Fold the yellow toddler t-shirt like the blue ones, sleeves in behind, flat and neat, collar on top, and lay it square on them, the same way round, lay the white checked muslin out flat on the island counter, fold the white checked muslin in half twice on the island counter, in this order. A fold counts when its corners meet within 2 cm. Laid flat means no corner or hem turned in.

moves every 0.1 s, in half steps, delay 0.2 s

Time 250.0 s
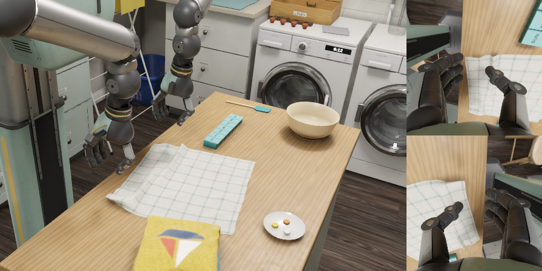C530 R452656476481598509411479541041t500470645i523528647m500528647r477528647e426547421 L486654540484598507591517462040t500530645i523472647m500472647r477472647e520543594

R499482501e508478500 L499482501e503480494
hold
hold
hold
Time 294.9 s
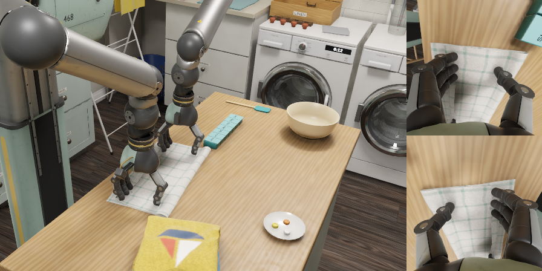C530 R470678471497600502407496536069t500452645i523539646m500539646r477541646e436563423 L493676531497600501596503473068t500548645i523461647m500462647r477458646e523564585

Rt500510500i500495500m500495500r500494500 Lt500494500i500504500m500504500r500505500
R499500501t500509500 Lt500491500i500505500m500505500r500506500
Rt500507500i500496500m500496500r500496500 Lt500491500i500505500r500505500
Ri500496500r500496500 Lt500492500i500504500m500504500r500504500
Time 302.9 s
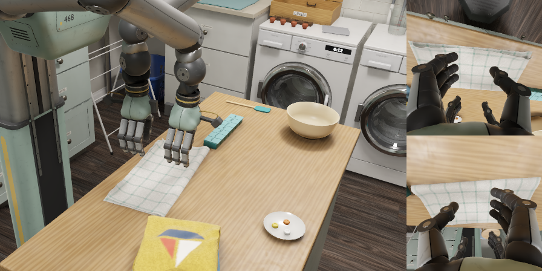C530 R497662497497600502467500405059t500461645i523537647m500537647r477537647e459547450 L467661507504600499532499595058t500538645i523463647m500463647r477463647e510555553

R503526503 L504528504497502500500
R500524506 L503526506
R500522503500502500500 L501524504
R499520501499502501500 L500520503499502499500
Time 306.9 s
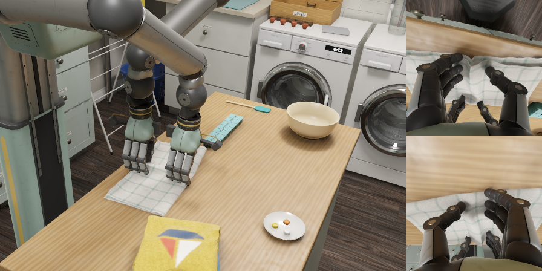C530 R497678497495600500465498406035t500474644i523527646m500527646r477527646e463558455 L469676507504600496535502594041t500530644i523472646m500471647r477472646e511565553

Lt500491498i500504499m500505499r500504499
hold
Rt500503500i500499500m500498500r500499500 Lt500494499i500504500m500504500r500503500
Rt500506499i500497500m500497499r500497500 Lt500495499i500503500m500504500r500503500
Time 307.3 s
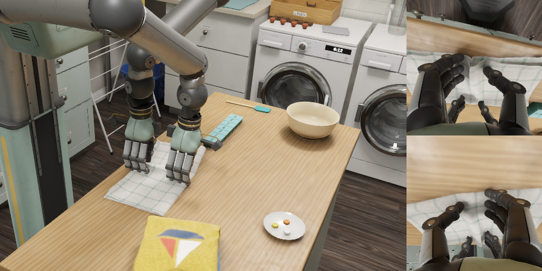C530 R497678497495600499465497406037t500472644i523527646m500526647r477527646e463558455 L469676508503600496535502594031t500523643i523475645m500475646r477475646e511565553

Rt500508498i500496499m500495499r500496499 Lt500496500i500503500r500503500
Rt500508498i500496499m500495499r500496499 Li500503500m500504500r500503500
Ri500496500m500496500r500496500 L498502504500500500500t500497500i500503500r500503500
Rt500504499i500497500m500497500r500497500 Lt500497500i500503500m500504500
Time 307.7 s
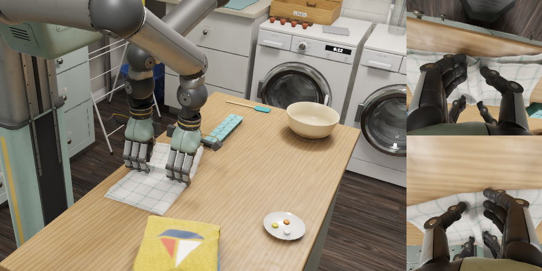C530 R497678497495600499465498406026t500479643i523523645m500522646r477524645e463558455 L469677507503600496535502594023t500519643i523478645m500478646r477478646e511565553

Rt500504500i500497500m500497500r500497500 Lt500497500i500503500r500503500
Ri500497500m500497500r500497500 L500502503500500500500t500497500i500503500m500504500
Rt500503500i500497500m500497500 Lt500497500i500503500r500502500
Rt500504500i500497500m500497500r500497500 Li500503500m500504500r500502500
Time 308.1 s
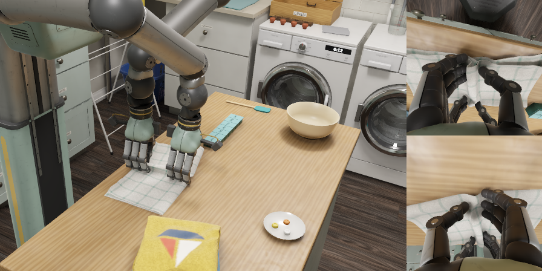C530 R497678497495600499465498406019t500483643i523520646m500519646r477520646e463558455 L469677508503600496535503594018t500516643i523481645m500480646r477481646e511566554

Ri500497500m500497500 Lt500499500m500503500
Rt500501500 Lt500501500m500502500
Lt500502501i500500501m500501500
Rt500499501 Li500499501r500499501
Rt500498501 Lt500502502m500500501
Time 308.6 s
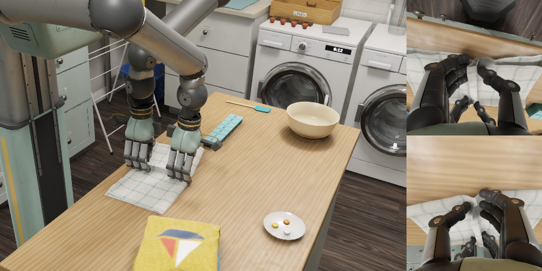C530 R497678497495600499465498406015t500484644i523517646m500516646r477517646e463558455 L469676508503600496535503594016t500516643i523483646m500482646r477482646e511566554

Rt500498501i500501501r500501501 Lt500503501
Rt500498501m500500501
Lt500502501
hold
Rr500499500 Lt500502501
hold
R499502501497500500500 L498504504497500500500
R499504501
R499504501499500501500t500499500m500501500 Lt500503501
Rt500499501i500499500m500501500r500499500 Lt500502501
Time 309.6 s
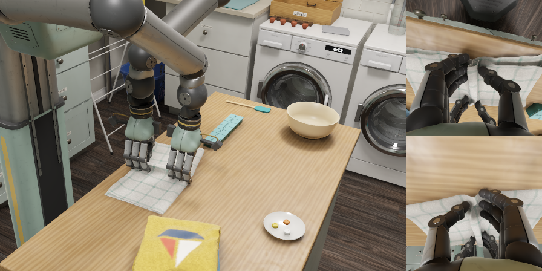C530 R497678497495600498465496406016t500483644i523517646m500516647r477517646e464558456 L469676508503600494535504594016t500516644i523483646m500482647r477482647e512566555

Rm500499500 Lt500499500i500501500m500502499r500502499
Rt500501501i500497500m500498500r500498500 Lt500495499i500503500m500504499r500504499
Rt500502500i500499500r500499500 Lt500493498i500504499m500505499r500505499
Rt500506498i500497499m500496499r500497499
Rt500509497i500495499m500494499r500495499 Lt500495498i500503499m500504499r500503499
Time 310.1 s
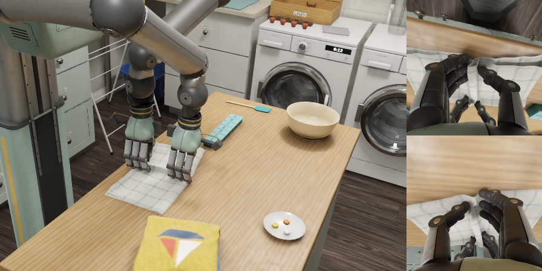C530 R497678498494600498465496406015t500484645i523516646m500516647r477516646e464558456 L469676508503600494535504594013t500514643i523484646m500484646r477484646e512566555

Rm500494498 L500502503499500501500t500496499m500504499r500503499
hold
Rt500505498i500497499m500496499r500498499 Li500502500r500502500
R500502503499500501500r500498500 Lm500504499r500502500
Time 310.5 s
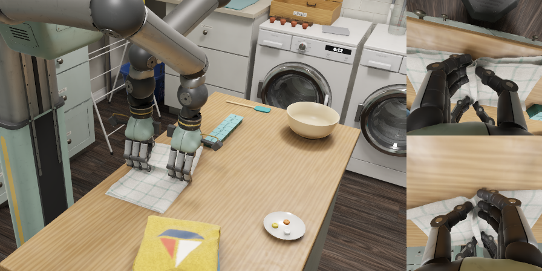C530 R497678497494600498465496406005t500490643i523512645m500512645r477512645e464558456 L469677507502600494534505594007t500510642i523487645m500486646r477487645e512566555

Lt500497499i500502500
Ri500498500r500498500
Rm500496499
Lm500505499
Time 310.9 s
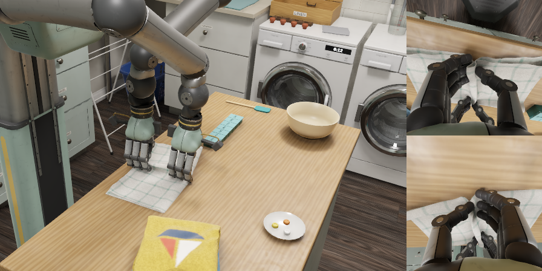C530 R497678497494600497465495406003t500491642i523510645m500512645r477510645e464558457 L469677508502600493534505594006t500510642i523488645m500486646r477488645e512566555

R499500501t500504499
hold
Ri500499500 Lr500502499
Rm500495499r500498499
Li500502500r500502500
Ri500499500
Ri500499500r500499500
Rt500504499 Lt500496499
hold
Ri500499500r500499500 Lr500502499
Rt500505498i500498500 Li500502499m500505499
Rm500494499r500498500
R499498501 L500498503
R501490501 L501490504
R503484503t500505498i500498499m500494498 L504484504r500502500
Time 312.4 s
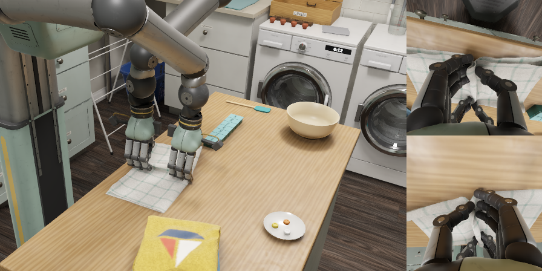C530 R497678497494600497465495406001t500492643i523508646m500511646r477508645e464558457 L469676508502600493534505594005t500509642i523490645m500486646r477489645e512566555

R504480504m500494498 L504482504t500496499m500505499
R504480504t500505498 L504482504i500501500r500502500
R504480504r500499500 L503480503
R503480503 L504480502i500501500m500505498
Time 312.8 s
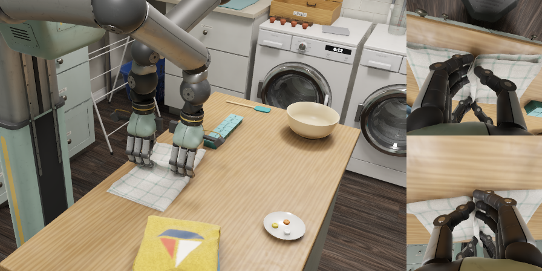C530 R499674498494600497465495406000t500493643i523506645m500511647r477507645e464556457 L470673508502600494535505594003t500508642i523491645m500487646r477490645e513563557

R503482503 L506480503t500496498i500501500
R504482502 L504482504i500501500
R506480503 L503482503
R506480503 L504480502t500496499r500501500
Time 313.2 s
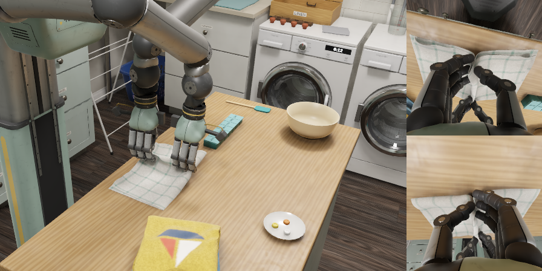C530 R500670498494600497465495406000t500493643i523506645m500511647r477506645e464553457 L471669509502600494535505594003t500508642i523492645m500488646r477491645e514560559

R503482503 L504480504
R503484503 L501486504m500506498
R500490503 L501492501i500501500r500502499
Lt500496498
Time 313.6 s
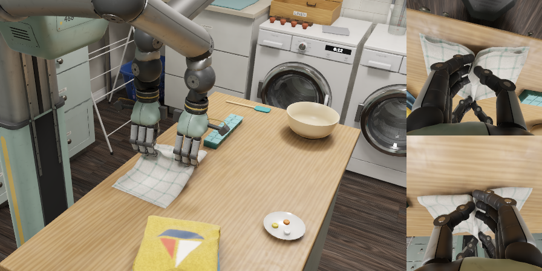C530 R501667499494600497465495406000t500493643i523506645m500511647r477506645e464551457 L472665509502600494535505594003t500508643i523492645m500487646r477491645e515558560

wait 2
Lr500501500
hold
R499498501
R503492503 L501494504
R507486507 L507486507
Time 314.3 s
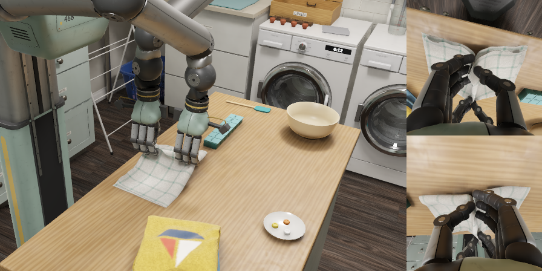C530 R501666499494600497465495406000t500493643i523506645m500511647r477506645e464551458 L473665509502600494535505594002t500507643i523492645m500487646r477492645e515558560

R508482509501500499500 L508482509501500499500e502480509
R508482509 L507484510
R508482509 L508484509
R508484509 L510482508
